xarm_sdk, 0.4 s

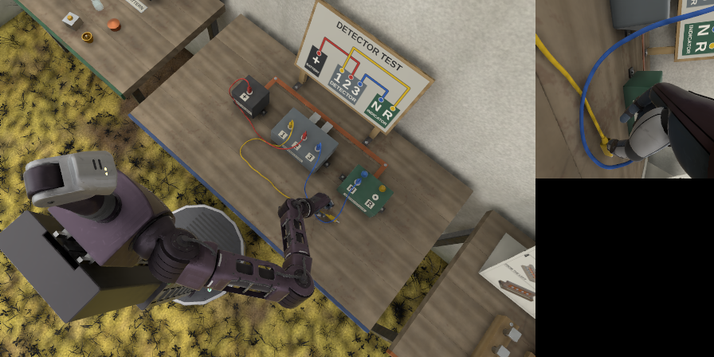R 483 -352 33, 13 -63 -77, 98 19 0, 16, tips 13 20 104, 13 59 105, 5 37 62, -9 34 55, -18 33 50. Base. Camera 178 -332 1204, 21 17 -96, 67 -74 1
arm.set_servo_cartesian([482.5, -352.3, 33.4, 179.8, 40.0, 100.9])
arm.set_gripper_position(165)
arm.move_thumb(12.9, 19.7, 104.5)
arm.move_index(13.1, 59.2, 105.5)
arm.move_middle(5.2, 36.5, 61.9)
arm.move_ring(-8.6, 34.2, 55.2)
arm.move_little(-18.3, 32.9, 50.3)
base.move(0.0, 0.0, 0.0)

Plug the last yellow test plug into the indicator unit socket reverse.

arm.set_servo_cartesian([478.5, -378.3, 14.0, 179.6, 40.0, 100.8])
arm.set_gripper_position(87)
arm.move_thumb(12.9, 24.7, 104.5)
arm.move_index(13.1, 54.2, 105.5)
arm.move_middle(5.2, 36.6, 61.5)
arm.move_ring(-8.6, 34.3, 54.7)
arm.move_little(-18.1, 33.2, 49.5)
